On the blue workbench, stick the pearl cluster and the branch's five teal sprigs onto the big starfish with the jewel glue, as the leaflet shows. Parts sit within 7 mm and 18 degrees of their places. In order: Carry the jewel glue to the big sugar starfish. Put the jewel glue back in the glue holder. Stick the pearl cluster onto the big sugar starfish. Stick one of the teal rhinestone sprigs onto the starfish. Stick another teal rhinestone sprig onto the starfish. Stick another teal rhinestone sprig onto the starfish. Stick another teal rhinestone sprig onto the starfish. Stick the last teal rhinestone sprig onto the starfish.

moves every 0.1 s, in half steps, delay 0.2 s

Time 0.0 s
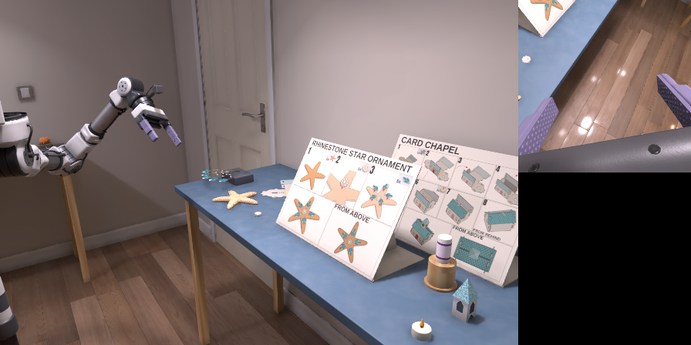C517 R426568553554568451464466413110e327588587

hold
B502498500
B506494500
B511488500
B517482500
B523476500
B528471500
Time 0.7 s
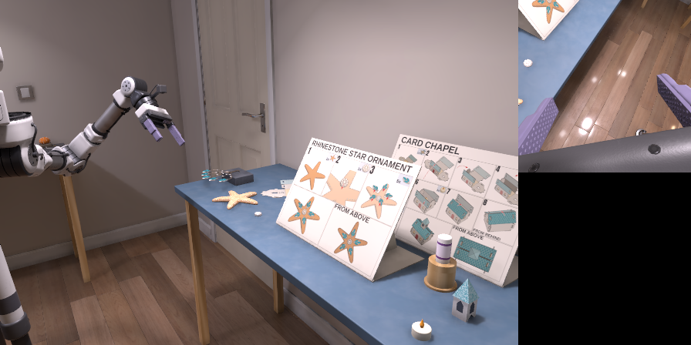C517 R431568553555568451464466413110e333588586

B532467501
B535464501
B538461500
B540459500
B541457500
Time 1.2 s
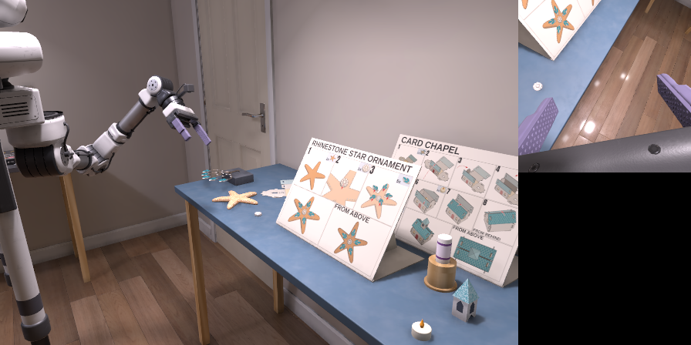C517 R456568551555568451464466413110e357588585

B541457501
B541457501
B540459500
B537462500
B534465500
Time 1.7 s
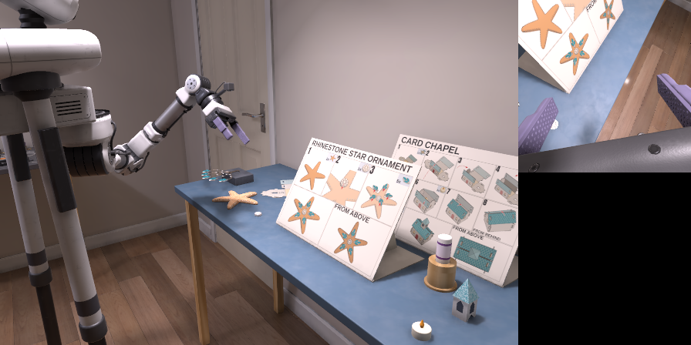C517 R487568548555568451464466413110e388588582

B530469501
B526473500
B521478500
B515484500
B509490500
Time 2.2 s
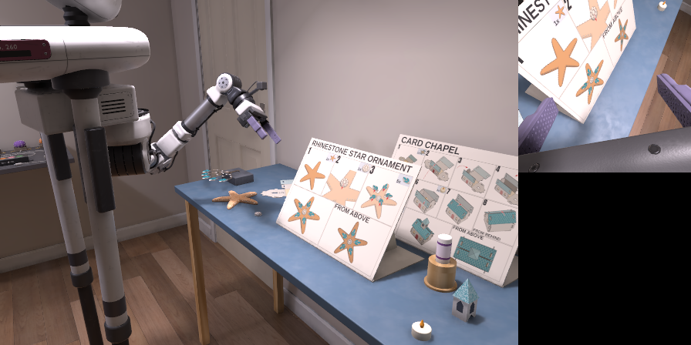C517 R509568547554568451464466413110e410588580

B504496500
hold
hold
hold
hold
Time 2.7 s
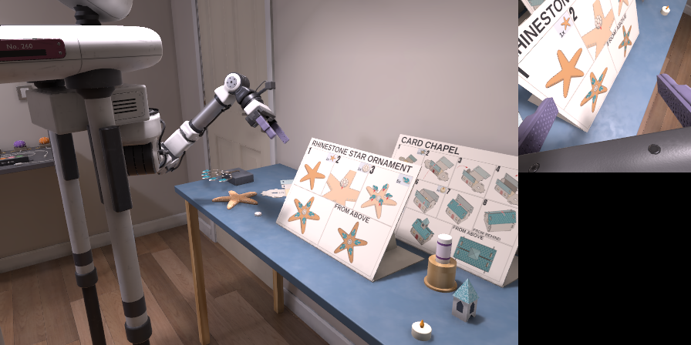C517 R512568547555568451464466413110e413588580

R514506483511494505460
R531512463521488510460
R548520439529482513460
R561524426536478515460
R570526415536476515461
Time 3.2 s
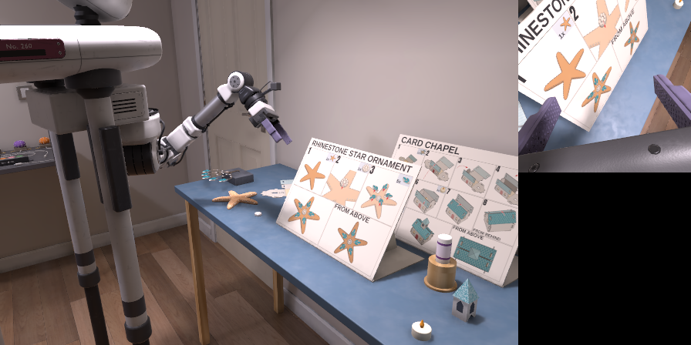C517 R518571540553577465473476407089e419579583

R574526411529474513500e624402492
R578528406521472508500e632420475
R579528406515472505500e637436459
R579528404504474502500
R579530402496476500500
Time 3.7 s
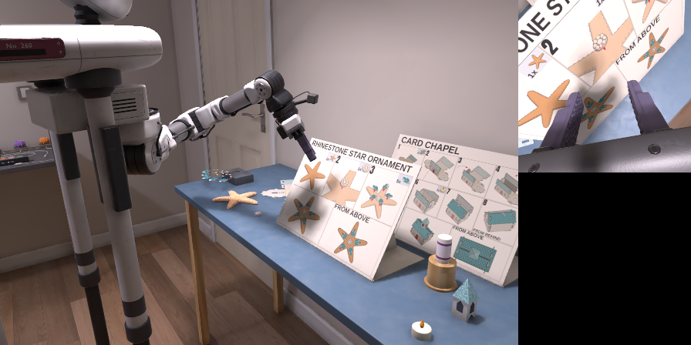C517 R538578517548588497498498400050e450556579

R581530402492476499500
R581528402488476497500
R583528400486476497500
R583528402486476497500
R581528402488476497500
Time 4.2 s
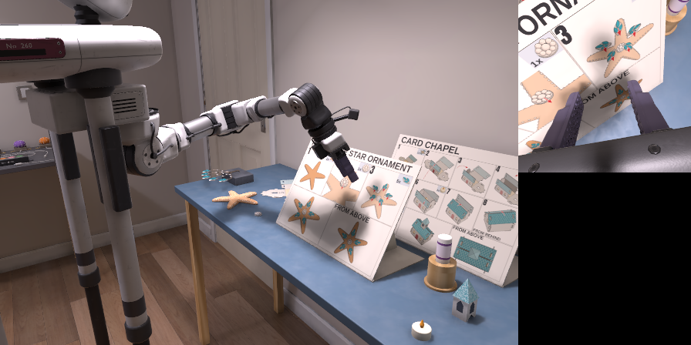C517 R559585492549587501520490402050e479553562

R581528402492474497500
R581528402500474496500
R579530406508472497500
R574530413516472496500
R567530421522474496500
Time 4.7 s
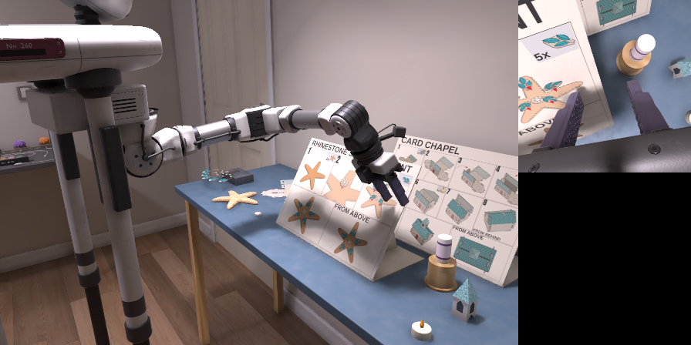C517 R581593467549586510542487410050e501553534

R552526437522478496500
R538520456518484498500
R520512478510492499500
hold
hold
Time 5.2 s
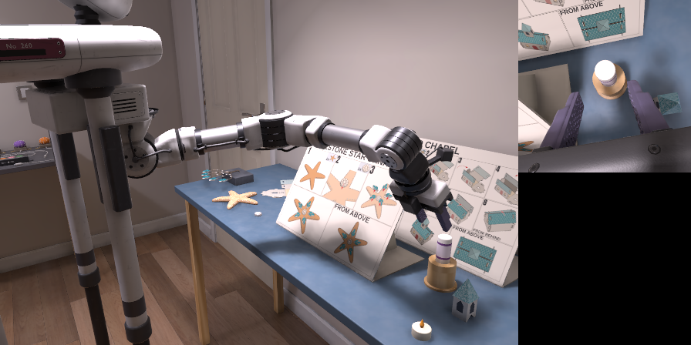C517 R593598452547582532556500417050e510552504

hold
R505516506
R511534511
R520548516
R526554520
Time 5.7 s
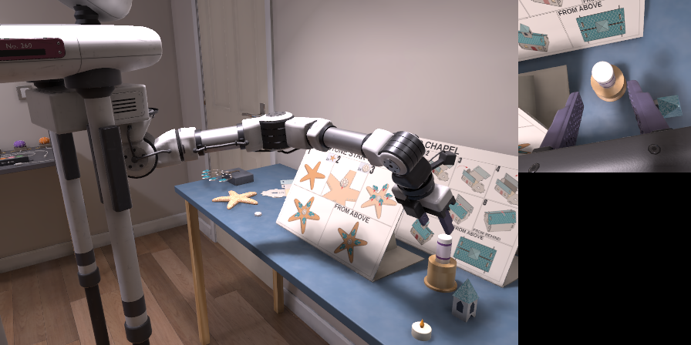C517 R594602453547582532556500417050e510554504

R530554521
R530554521
R526546518
R521536512
R515522509
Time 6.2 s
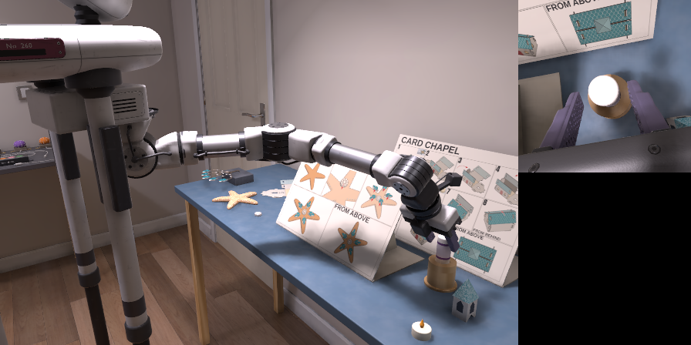C517 R601615459547582532556500417050e510561503

R509516507
R504510504
hold
hold
R500498500500500500460
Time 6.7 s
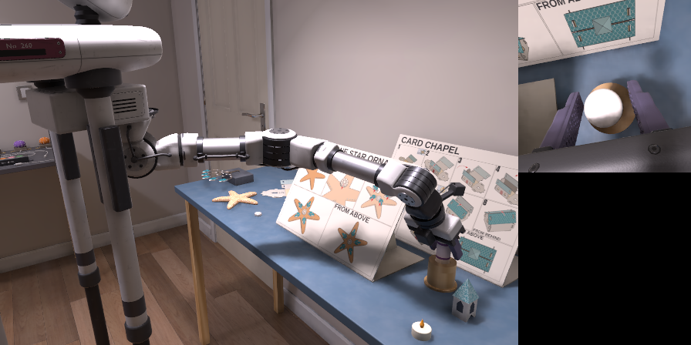C517 R604619460547582532556500417050e510563502

R500498502500500500460
R500500500500500500460
R500500500
R500500500500500500461
hold
hold
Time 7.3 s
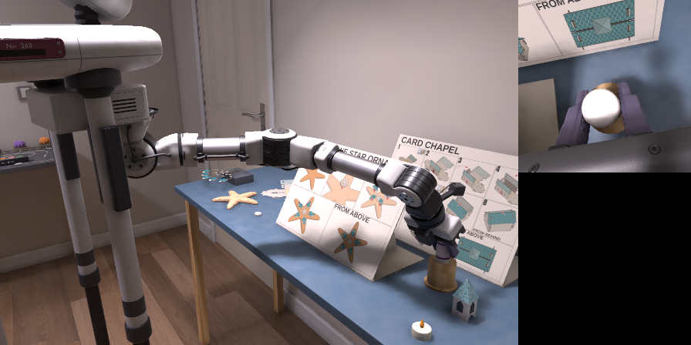C517 R604619460547582532556500417029e510563502

R500500500
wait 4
R500474500
R500446500
R496422498
R484418500496498500500
R446432499482496500500
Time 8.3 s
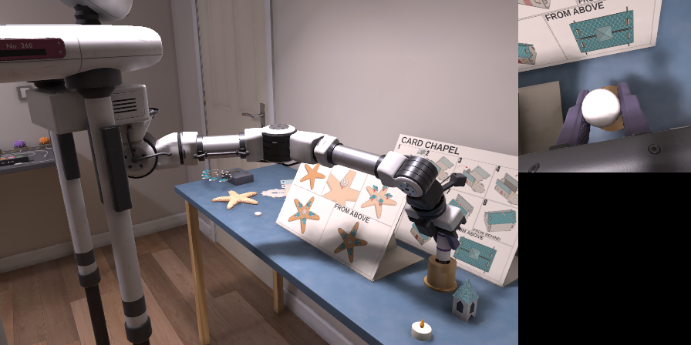C517 R603610460547582532556500417029e510559503

R404448501468496499500e479490613
R381464519464494497500
R379472538466492499500
R383482559470492501500
R391492575476492502500
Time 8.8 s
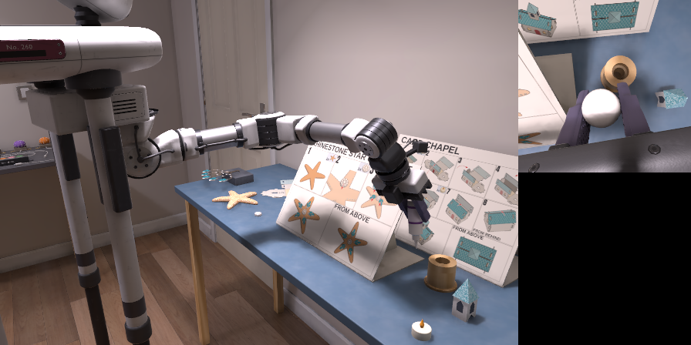C517 R580596463549586514559479422029e503556530

R400500590480492502500
R409506599486490501500
R416510606492490503500
R420512610494490505500
R422514614498490504500
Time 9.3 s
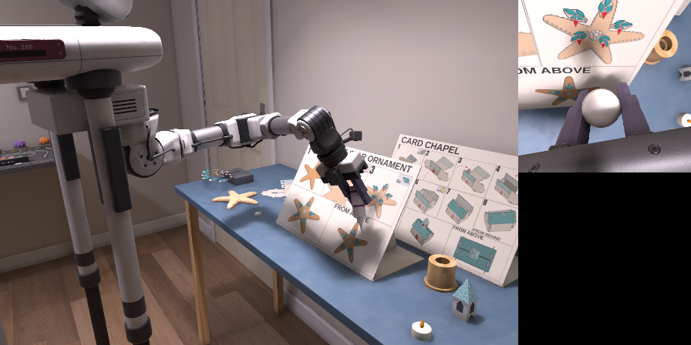C517 R554596486549587504565467431029e482562560

R425516616500490504500
R427518617504490504500e383522563
R427518619507490505500e381524554
R427518619509488505500e376516546
R427518619509488505500e375510534
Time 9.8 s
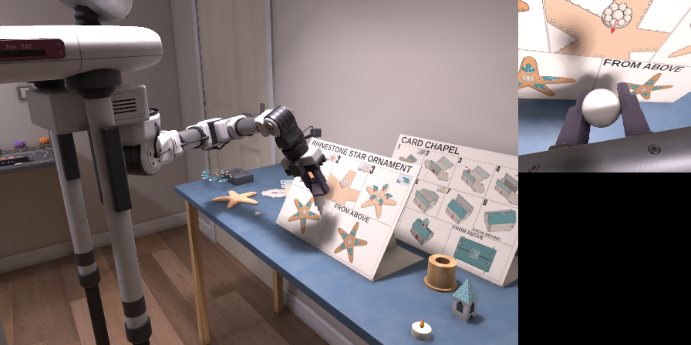C517 R534599516546588509571470437029e452568578

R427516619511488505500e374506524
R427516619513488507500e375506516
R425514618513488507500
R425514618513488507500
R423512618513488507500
